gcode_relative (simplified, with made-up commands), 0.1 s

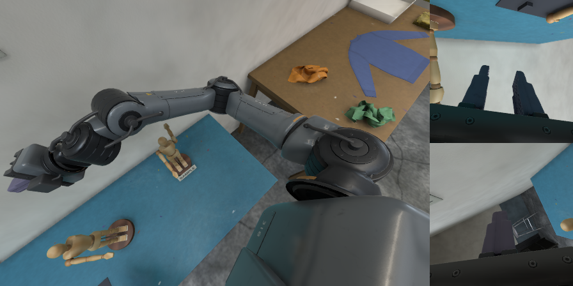R 567 139 486, 59 75 -32, -33 -14 -93, 0. L 361 414 129, 90 25 -36, -18 96 20, 37. Base. Camera 193 -50 809, 22 -34 -91, -83 -55 0

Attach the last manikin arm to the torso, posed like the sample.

T1 G91 G1 X-2.7 Y-15.7 Z7.2 A3.0 B-1.3 C-4.7 S0.0
T2 G91 G1 X-8.2 Y19.5 Z-5.5 A-1.2 B4.3 C-2.1 S36.9
